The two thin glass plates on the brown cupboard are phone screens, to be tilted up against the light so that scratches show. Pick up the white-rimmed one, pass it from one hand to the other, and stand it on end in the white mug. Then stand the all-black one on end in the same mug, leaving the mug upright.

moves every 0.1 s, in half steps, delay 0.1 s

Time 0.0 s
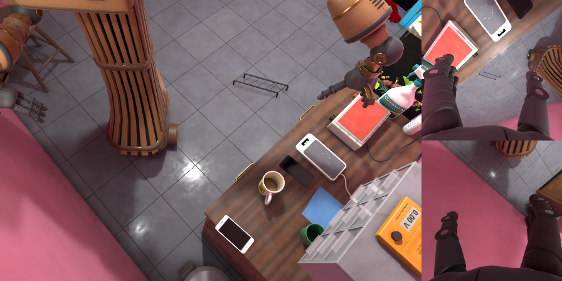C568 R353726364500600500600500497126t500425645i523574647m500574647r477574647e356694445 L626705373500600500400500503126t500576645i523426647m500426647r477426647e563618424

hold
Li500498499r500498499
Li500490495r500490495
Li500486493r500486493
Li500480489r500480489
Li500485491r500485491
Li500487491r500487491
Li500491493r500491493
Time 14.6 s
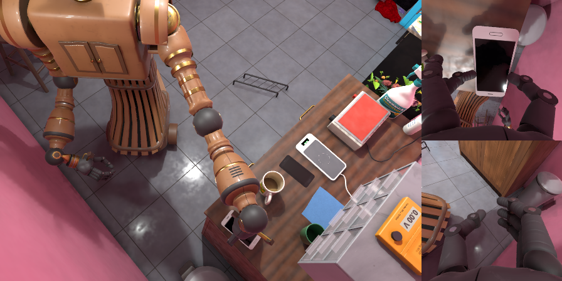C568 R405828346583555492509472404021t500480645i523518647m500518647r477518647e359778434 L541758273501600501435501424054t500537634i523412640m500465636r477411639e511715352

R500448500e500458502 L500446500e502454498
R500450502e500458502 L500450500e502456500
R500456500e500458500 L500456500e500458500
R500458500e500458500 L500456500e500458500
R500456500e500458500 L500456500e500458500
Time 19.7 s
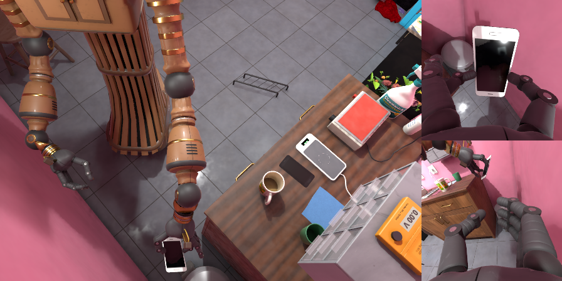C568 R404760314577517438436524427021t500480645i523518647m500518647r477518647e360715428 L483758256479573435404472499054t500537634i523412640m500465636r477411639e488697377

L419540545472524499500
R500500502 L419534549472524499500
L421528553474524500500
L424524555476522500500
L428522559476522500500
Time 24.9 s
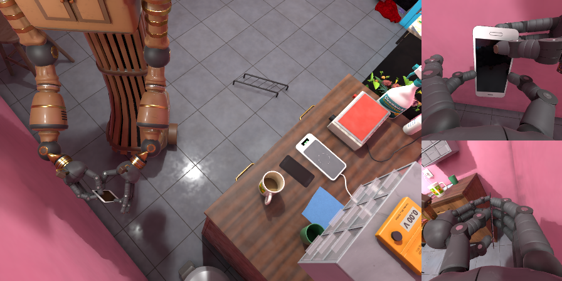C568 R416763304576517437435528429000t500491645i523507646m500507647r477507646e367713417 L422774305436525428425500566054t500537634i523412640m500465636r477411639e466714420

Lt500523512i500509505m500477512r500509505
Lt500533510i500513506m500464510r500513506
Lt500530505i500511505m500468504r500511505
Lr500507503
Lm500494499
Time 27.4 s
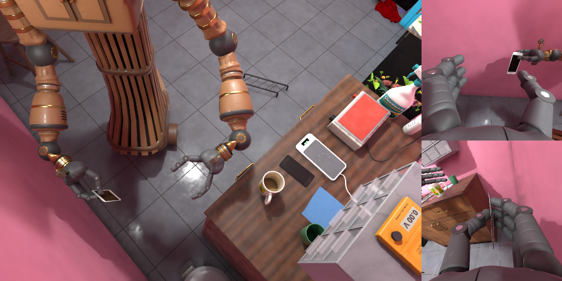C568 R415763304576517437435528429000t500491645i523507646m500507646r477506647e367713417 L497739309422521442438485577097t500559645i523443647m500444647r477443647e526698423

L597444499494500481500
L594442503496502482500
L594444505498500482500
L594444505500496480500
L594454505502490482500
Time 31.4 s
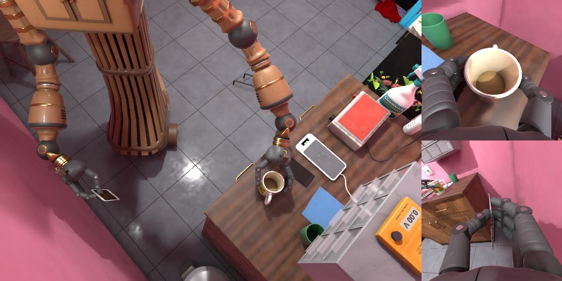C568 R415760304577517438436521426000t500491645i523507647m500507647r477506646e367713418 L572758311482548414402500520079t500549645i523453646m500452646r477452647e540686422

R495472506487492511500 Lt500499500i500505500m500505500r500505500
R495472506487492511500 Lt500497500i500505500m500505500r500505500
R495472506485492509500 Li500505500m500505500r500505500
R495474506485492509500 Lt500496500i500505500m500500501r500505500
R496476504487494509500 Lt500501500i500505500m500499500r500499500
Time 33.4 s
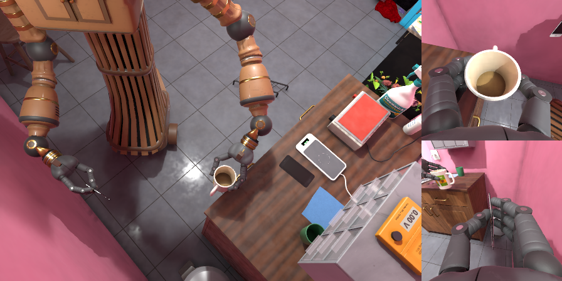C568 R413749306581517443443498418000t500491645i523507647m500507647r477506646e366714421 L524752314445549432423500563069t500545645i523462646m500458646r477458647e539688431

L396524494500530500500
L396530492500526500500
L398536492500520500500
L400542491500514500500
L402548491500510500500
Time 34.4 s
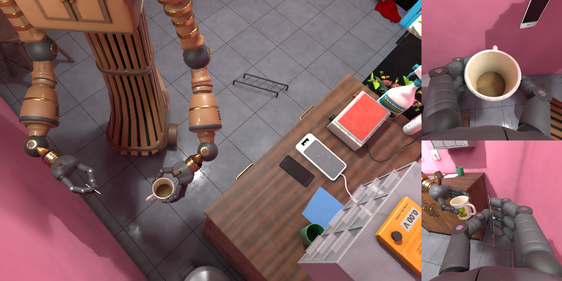C568 R413749306581517443443498418000t500491645i523506646m500507646r477506646e366714421 L469776309429549449441500581069t500545645i523462646m500458646r477458647e502710416

L406554493500492500500
Ri500494498 L402550493502494500500
L400542491
L396530490500502500500
L396516490498510500500
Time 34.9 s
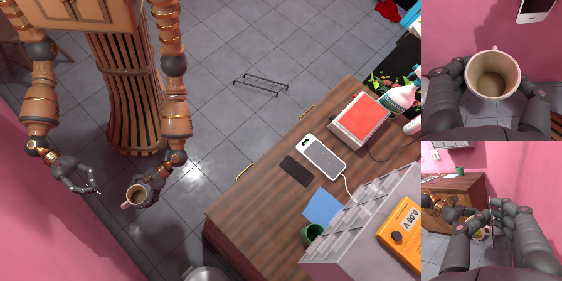C568 R413749306581517443443498418000t500491645i523507647m500507646r477506646e366714421 L442790306431548446438499578069t500545645i523462646m500458646r477458647e482713409

L398500490500518500500
L406490491500522500500
L430486493500520500500
L456488498500514500500
L480492498500508500500
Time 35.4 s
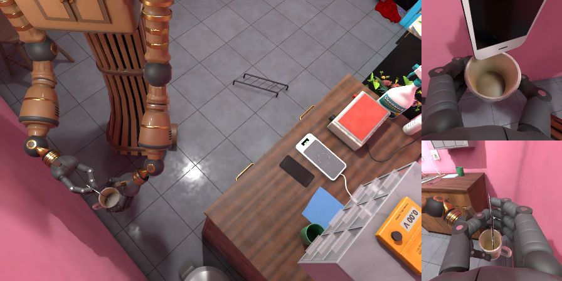C568 R413749306581517443443498418000t500491645i523507647m500507646r477506646e366714421 L418790304424548457451500587069t500545645i523462646m500458646r477458647e469709397

hold
hold
hold
R500504502498500500500
R500510502496500500500
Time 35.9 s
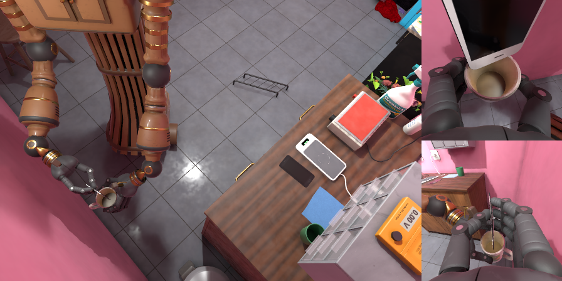C568 R413749306581517443443498418000t500491645i523507647m500507646r477506646e366714421 L417789304423548459453500588069t500545645i523462646m500458646r477458647e468708395

R502516504494500499500
R502520504494500497500
R502522504496500498500
R500522502
R500526502
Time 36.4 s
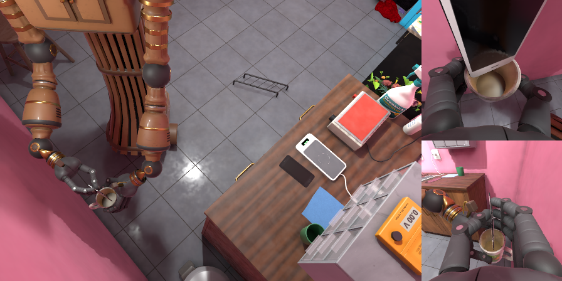C568 R414755307581513443443495418000t500491645i523507647m500507646r477506646e365714420 L417789304423548459453500588069t500545645i523462646m500458646r477458647e468708395

R500530500
R498534498502500498500
R499536494504500496500
R497536494506500497500
R497532494508500497500
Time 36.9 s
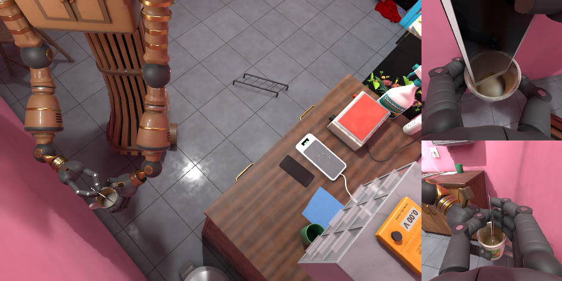C568 R413764306581513443443498418000t500491645i523507647m500507646r477506646e364713414 L417789304423548459453500588069t500545645i523462646m500458646r477458647e468708395

R496528496
R498520498502500498500
R500512498
R500506500
R500502500i500493497r500495498
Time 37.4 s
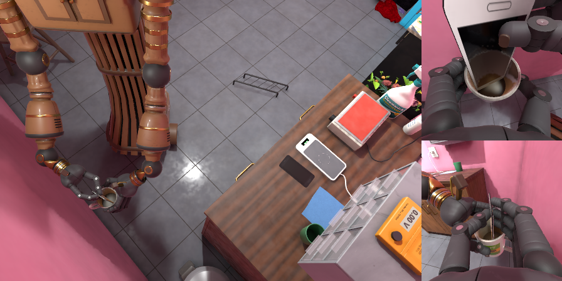C568 R413770305581513444443502418000t500491645i523507647m500507646r477506646e362711407 L417789304423548459453500588069t500545645i523462646m500458646r477458647e468708395

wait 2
Rt500509496i500495498m500494498r500496499
Rt500503498i500498499m500498499r500499499
Rt500499500i500501500m500501500r500501500
Rt500498500i500502500m500502500r500502500
Rt500497500i500503500m500503500r500503500
Rt500496500i500504500m500504500r500504500
Rt500490500i500510500m500510500r500510500 L500498502
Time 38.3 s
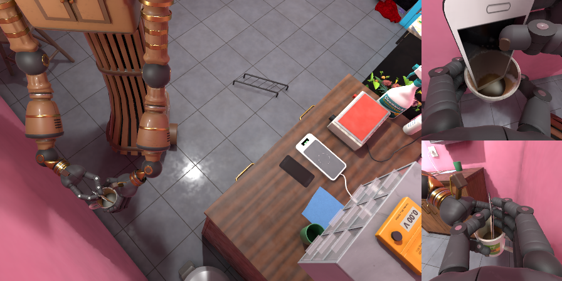C568 R413770305581513444443502418003t500489645i523509647m500509647r477508646e362711407 L417789303423548459453500588069t500545645i523462646m500458646r477458647e468708395

hold
Rr500507500
Rt500497500
hold
hold
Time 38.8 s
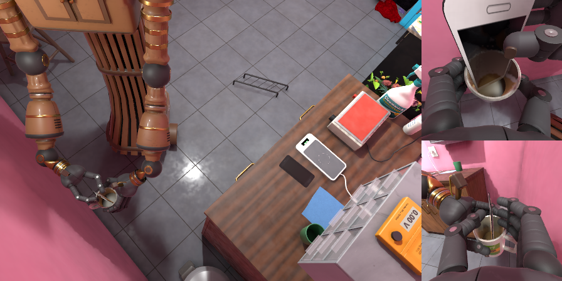C568 R413770305581513444443502418022t500479645i523519647m500519647r477518646e362711407 L417789304423548459453500588069t500545645i523462646m500458646r477458647e468708395

hold
R500498502
R498498504
R489498509
R478496516
R468494523 L502496500
R461492530 L506494501500498500500
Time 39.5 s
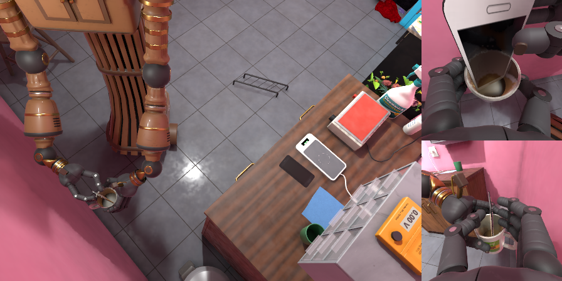C568 R411770306581513444443502418022t500479645i523519647m500519647r477518646e361712409 L417789304423548459453500588069t500545645i523462646m500458646r477458647e468708395

R459492530 L518486502500496500500
R463492527 L532476503500494500500
R474494520 L552462503500490500500
R483496514 L568450502500486500500
L580442504500484500500
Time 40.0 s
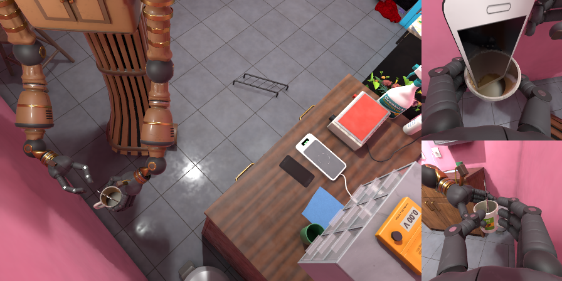C568 R401768313581514444443502418022t500479645i523519647m500519647r477518646e356714419 L422785304424548456450500586069t500545645i523462646m500458646r477458647e471711403

L586440504498484500500
L586438502498482502500
L588440502500482502500
L588442502500482500500
L590446503498482500500
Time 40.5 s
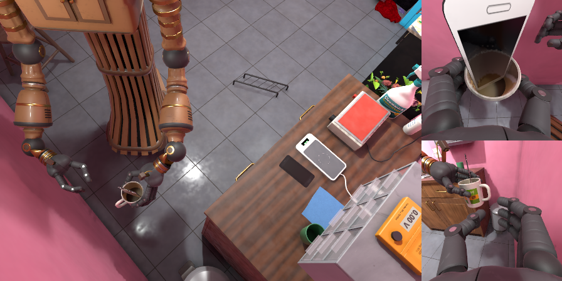C568 R400768314581513444443502418022t500479645i523519647m500519647r477518646e355714420 L447768305433548443435500576069t500545645i523462646m500458646r477458647e485714419

L592448503498480502500
L594450503500480502500
L594454503500480500500
L594458503500480500500
L596464503498480500500
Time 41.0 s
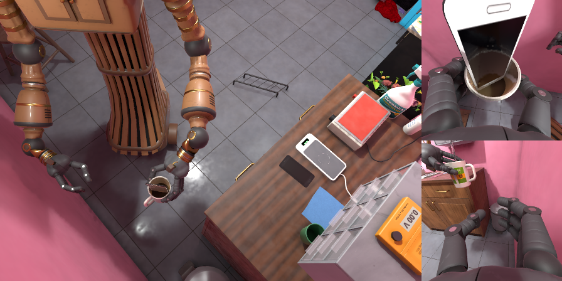C568 R400768314582513444443502418022t500479645i523519647m500519647r477518646e355714419 L473755305445548432422500563069t500545645i523462646m500458646r477458647e505710429

L598466503498480500500
L602472504500480500500
L602478504500480500500
L602484504500478500500
L602488502498478500500
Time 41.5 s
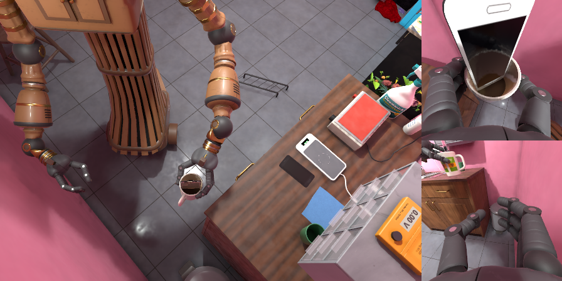C568 R400768314581513444443502418022t500479645i523519647m500519647r477518646e355714419 L501747306458548423412500548069t500545645i523462646m500458646r477458647e526699435

L604494502498478500500
L604500504500478500500
L604504504500478500500
L604508504500478498500
L602512502500478498500
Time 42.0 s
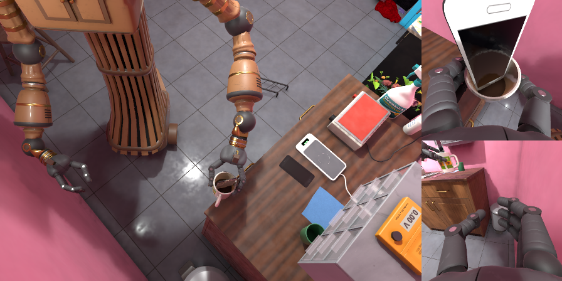C568 R400768314581513444443502418022t500479645i523519647m500519647r477518646e355714419 L530746307474548416404499529069t500545645i523463646m500458646r477458647e538688436

L602514502500478500500
L598518503498480500500
L594520505500480498500
L576524503500482498500
L556526501500488500500
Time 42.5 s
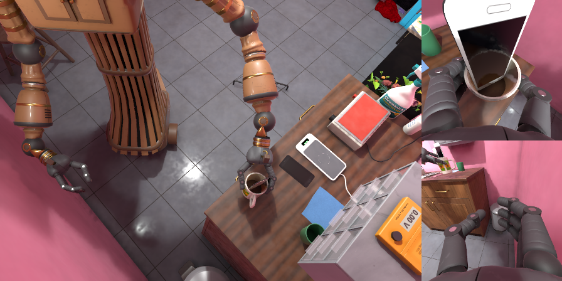C568 R400768314581513444443502418022t500479645i523519647m500519647r477518646e355714420 L557751307491548413400500510069t500545645i523462646m500458646r477458647e541685433

L532528503500492500500
L514522501
L504514502
L502504502
L500504502
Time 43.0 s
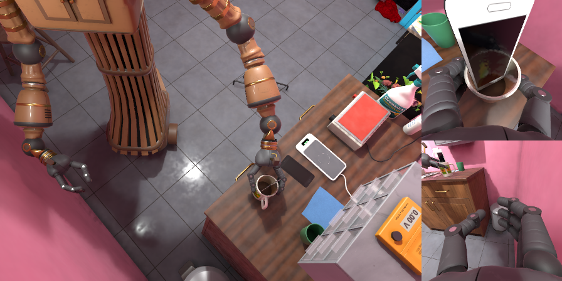C568 R400768314581513444443502418022t500479645i523519647m500519647r477518646e355714420 L566757307497548412400500503069t500545645i523463646m500458646r477458647e538688428

hold
hold
hold
Lt500488500i500503500m500506501r500504500
Lt500496502i500489502m500496502r500490502
Lt500515504i500458497m500487503r500467499
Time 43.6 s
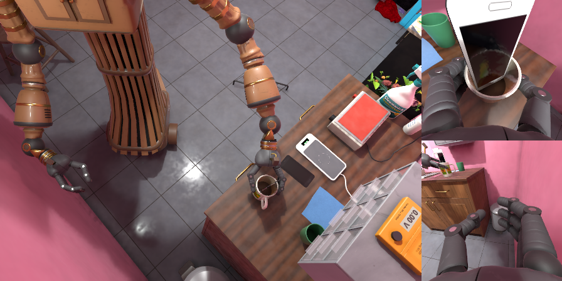C568 R400768314581513444443502418022t500479645i523519647m500519647r477518646e355714420 L566757307497548412400500503070t500545645i523462647m500458647r477458647e538689428

Lt500526501i500441486m500474500r500450489
Lt500529498i500454485m500473498r500453483
Lt500517497i500473485r500476488
Lt500509498i500489491r500487491
Lt500505498i500493494r500493494
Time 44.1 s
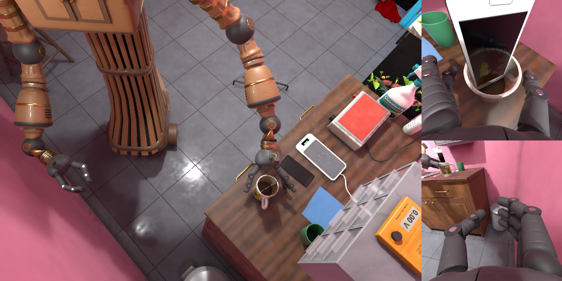C568 R400768314581513444443502418022t500479645i523519647m500519647r477518646e355714420 L566758308497548412400500503126t500571646i523402633m500427647r477405635e538689428

Lt500505499
L501496508t500493499m500508500
L502488522t500489500m500512500
L503480534t500489499m500511499r500497497
L504474543t500492499m500510500
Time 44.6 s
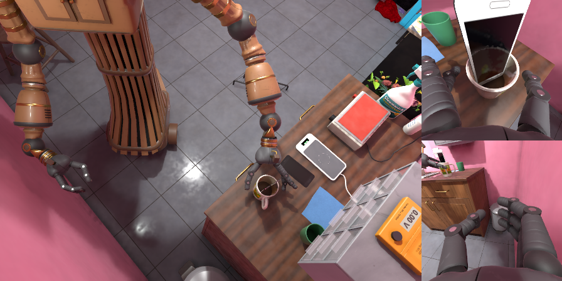C568 R400768314581513444443502418022t500479645i523519647m500519647r477518646e355714420 L566756311497548412400500503113t500566646i523400632m500436647r477401632e539687431

L504474545t500493499m500511500
L508474547500504498500t500493500m500512500
L522474546503510492500t500493500m500511500
L525480531503510492500t500493500m500511497
L513490511t500492500m500511493
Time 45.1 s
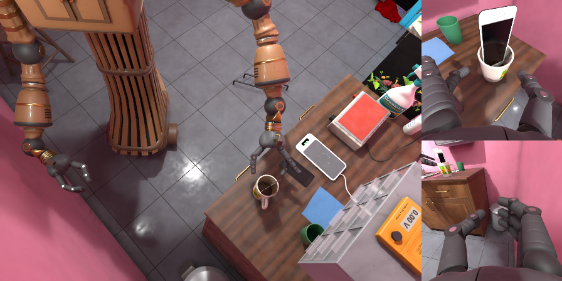C568 R400768314582513444443502418022t500479645i523519647m500519647r477518646e355714419 L570749323495550413400504507087t500557645i523400632m500452647r477401632e549673441

Lt500492499m500506496
Lt500491499m500504495
Lt500491496
Lt500491493m500501498
Lt500500501i500498498m500504499r500497497
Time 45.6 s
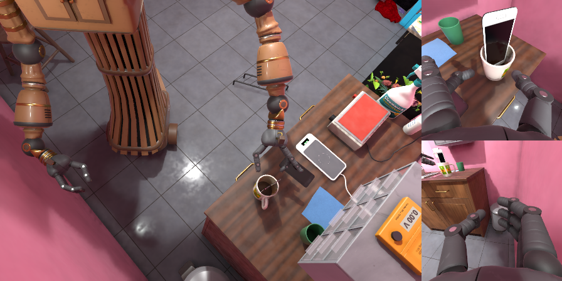C568 R400768314581513444443502418022t500479645i523519647m500519647r477518646e355714420 L570749324495550413400504508065t500545643i523400632m500462639r477401632e551671441

L502500500500500498500t500494502i500500499m500511498r500499499
L512498505500504496500t500497497i500497497m500499500r500496497
L525494512503512494500t500493497i500497497m500503499r500497497
L542492522503520488500t500491496i500499499m500507498r500500499
L555490529505526484500t500501497i500496496m500496501r500497498
